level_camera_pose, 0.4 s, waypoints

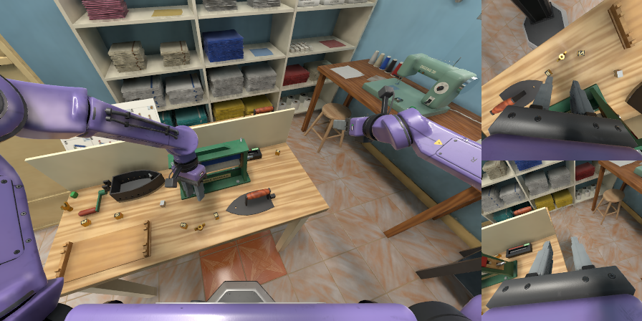R 349 380 477, -9 57 82, 99 0 11, 38. L -157 542 299, 4 97 -25, -91 14 40, 36. Base. Head 0 50. Camera 704, 0 77 64, 100 0 0
R587595369491557582599500511038 L461636325504597475409514540036 B500500500 E500500

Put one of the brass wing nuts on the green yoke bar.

L461647316499599489437509577036
